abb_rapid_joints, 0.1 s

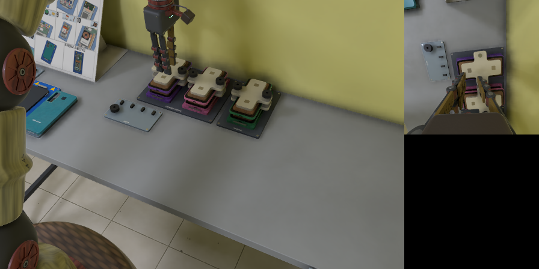R joints -20 34 19 74 0 52 -74, 682 235 113, 1 0 -100, 100 7 1, 31. Torso joints 195. Base. Camera 23 -338 744, 56 39 -73, 56 -83 -2
MoveAbsJ [-19.8,34.2,18.9,74.1,-0.1,52.1,-74.2], vmax, fine, tool0;
g_MoveTo 30.5;
Set_torso [194.7];
Set_base [0.0,0.0,0.0];

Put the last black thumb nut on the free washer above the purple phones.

MoveAbsJ [-22.9,30.0,20.9,79.1,-0.2,49.4,-72.1], vmax, fine, tool0;
g_MoveTo 33.5;
